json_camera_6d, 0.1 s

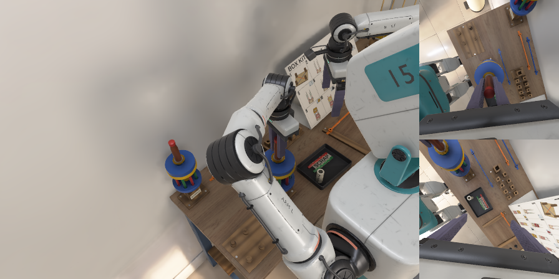R 402 -137 1033, 17 64 75, 2 -77 64, 128. L 212 33 968, 17 64 75, -46 -62 63, 24. Base. Camera 1806, -17 -64 -75
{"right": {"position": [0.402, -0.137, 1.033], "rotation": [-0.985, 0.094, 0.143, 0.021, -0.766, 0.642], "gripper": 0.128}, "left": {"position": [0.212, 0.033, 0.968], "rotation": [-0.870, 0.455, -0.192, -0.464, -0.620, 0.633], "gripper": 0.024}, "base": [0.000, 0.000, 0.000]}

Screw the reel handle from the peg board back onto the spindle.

{"right": {"position": [0.402, -0.137, 1.033], "rotation": [-0.985, 0.094, 0.143, 0.021, -0.766, 0.642], "gripper": 0.128}, "left": {"position": [0.213, 0.033, 0.968], "rotation": [-0.871, 0.453, -0.191, -0.462, -0.621, 0.633], "gripper": 0.000}, "base": [0.000, 0.000, 0.000]}
